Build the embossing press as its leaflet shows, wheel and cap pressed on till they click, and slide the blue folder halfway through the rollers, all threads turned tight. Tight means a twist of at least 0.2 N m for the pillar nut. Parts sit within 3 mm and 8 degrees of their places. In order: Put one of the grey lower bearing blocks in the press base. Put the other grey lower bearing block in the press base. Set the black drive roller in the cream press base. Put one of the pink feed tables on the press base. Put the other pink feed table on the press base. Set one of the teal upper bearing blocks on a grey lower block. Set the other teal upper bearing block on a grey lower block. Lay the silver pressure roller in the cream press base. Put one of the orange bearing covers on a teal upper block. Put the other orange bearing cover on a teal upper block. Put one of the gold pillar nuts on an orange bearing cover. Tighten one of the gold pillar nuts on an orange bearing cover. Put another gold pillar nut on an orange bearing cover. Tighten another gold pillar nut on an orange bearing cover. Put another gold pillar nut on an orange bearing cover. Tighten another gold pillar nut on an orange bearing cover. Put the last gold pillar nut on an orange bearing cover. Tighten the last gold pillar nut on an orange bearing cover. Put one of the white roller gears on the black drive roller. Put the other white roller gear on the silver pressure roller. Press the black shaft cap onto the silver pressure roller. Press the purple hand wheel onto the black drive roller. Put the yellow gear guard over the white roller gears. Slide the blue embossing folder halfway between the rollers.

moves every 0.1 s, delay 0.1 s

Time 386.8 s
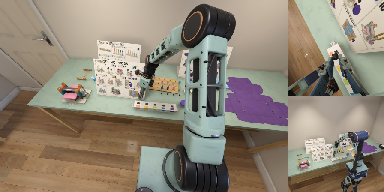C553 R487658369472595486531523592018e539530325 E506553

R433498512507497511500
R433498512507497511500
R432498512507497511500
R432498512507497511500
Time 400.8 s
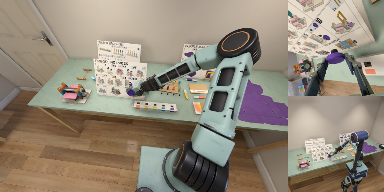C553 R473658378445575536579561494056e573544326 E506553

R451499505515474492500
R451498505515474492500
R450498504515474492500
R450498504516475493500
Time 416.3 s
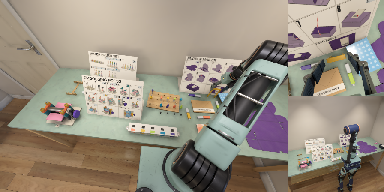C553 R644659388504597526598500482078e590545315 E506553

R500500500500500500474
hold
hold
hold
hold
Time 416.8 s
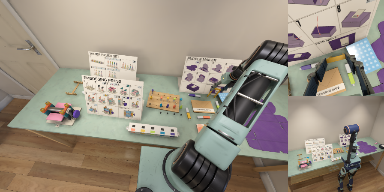C553 R644659388504597526598500482059e590545315 E506553

hold
R500494499
R500483499500500500490
R499470492500499500500
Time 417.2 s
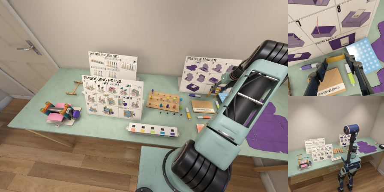C553 R644659388504597526598500482059e590545315 E506553

R497460479499497500500
R495462461498495500500
R493474446498492500500
R491487437498491500500
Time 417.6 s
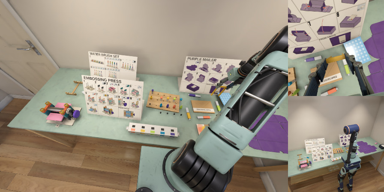C553 R643642375504597525599499488059e586527302 E506553

R489495435498490501500
R482498436497489501500
R471499441497488501500
R457498451497487500500
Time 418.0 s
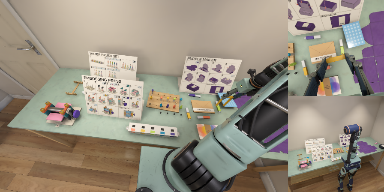C553 R638640351501597524600498501059e584518290 E506553

R446497464497487500500
R438497479497488501500
R434497491498489501500
R433497499498489501500
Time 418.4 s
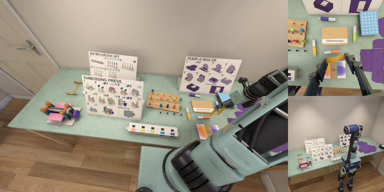C553 R613638334498598521598498522059e568505277 E506553

R431497502498489501500
R432497503499490501500
R432496503499490501500
R432496503499490501500
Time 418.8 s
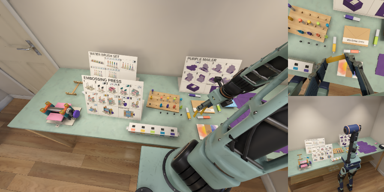C553 R583637334495598518593498537059e554501273 E506553

R432496504499490502500
R433496504499490502500
R433496503500490502500
R433496503500490502500
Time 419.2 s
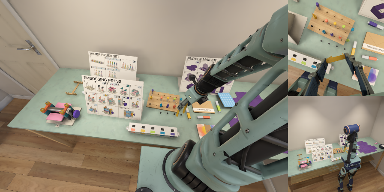C553 R557635335493599516587499549059e545499270 E506553

R432496504500490502500
R431496504500490502500
R431496504500490502500
R431496504499490502500
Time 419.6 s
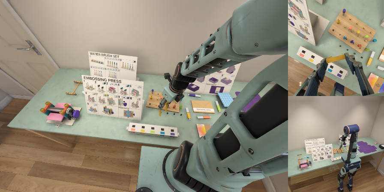C553 R528633336490598514579499561059e539498268 E506553

R431496504499490502500
R431496504500490502500
R431496503500490502500
R430496503500490503500
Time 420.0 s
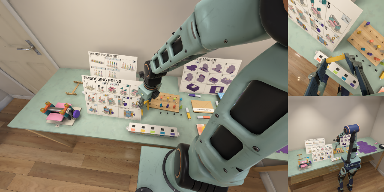C553 R499631337488599512569500572059e536499274 E506553

R431496504500490503500
R431496503500490502500
R431496503501490502500
R432497503501490502500
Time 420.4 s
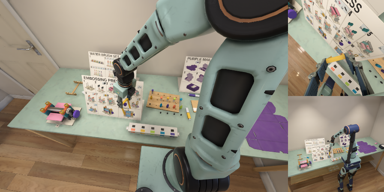C553 R465629338484598509556501583059e527505290 E506553

R433496502501490502500
R433496502501490502500
R433496502501490502500
R432496503501490503500
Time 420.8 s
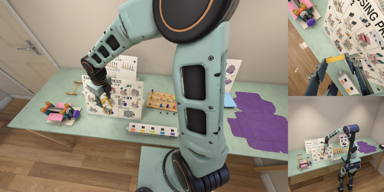C553 R440628338482598508544501590059e517511298 E506553

R433496503501491503500
R435496503501491502500
R435496502501490502500
R437497502502491503500
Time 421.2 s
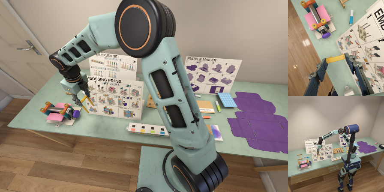C553 R410626339479598505530502595059e500523307 E506553

R439497503502491503500
R444497503502492502500
R448499502502493502500
R462505501501495502500
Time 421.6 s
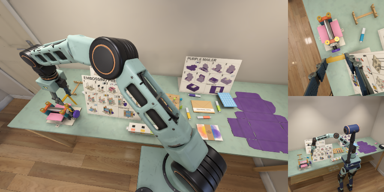C553 R383625340477597503517501599059e481541308 E506553

R481512501501497502500
R494512502
R500506501
hold
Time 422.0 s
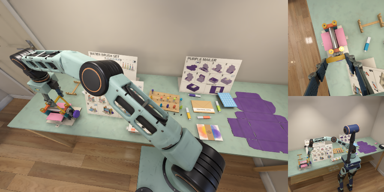C553 R373629340475597503512500599059e473552307 E506553

hold
hold
R499508501
R498516501
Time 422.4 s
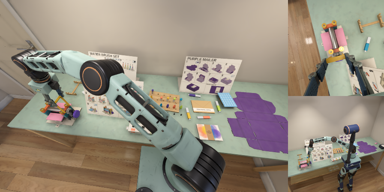C553 R373629340474597503512500599059e473552307 E506553

R498524501501499501500
R499527501
R500530501
R500531500
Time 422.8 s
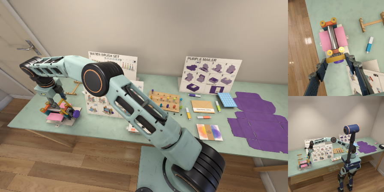C553 R372638341474596504511499599059e472555308 E506553

R500528500
R500521500
R500511500
hold
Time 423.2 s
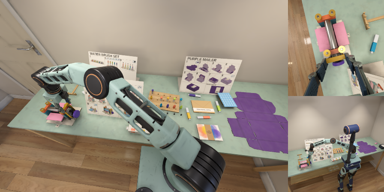C553 R372650341474596504511499599059e471560309 E506553

hold
hold
hold
R500501500
R500502500500501499500
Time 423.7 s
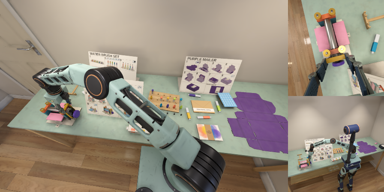C553 R372651341474596504511499599059e471560310 E506553

R499502500
hold
R500501500
R501503500
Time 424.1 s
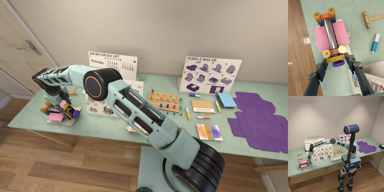C553 R372652341474597504512499599059e470562309 E506553

R500505500
R500506501
R500506500
R500508500500500500500
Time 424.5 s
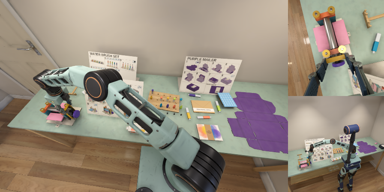C553 R372653341474597503512500599059e470562309 E506553

R500510500
R499501500
R500501500
hold
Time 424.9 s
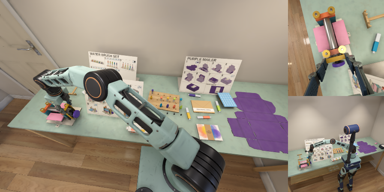C553 R372653341474597504512499599059e470562309 E506553

hold
hold
hold
R501495500
R502491500499499500500
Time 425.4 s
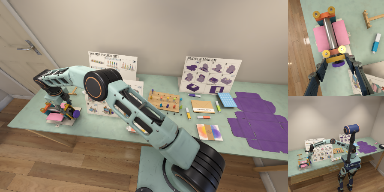C553 R372653341474597504512499599059e470562309 E506553

R501491500
R500497500499500500500
hold
hold
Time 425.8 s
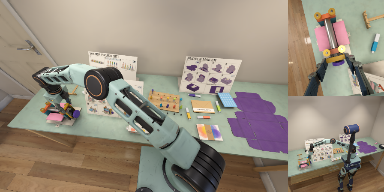C553 R373651341474597502511501599059e471561310 E506553

hold
R499501500
R499504500501500501500
R499504500
hold
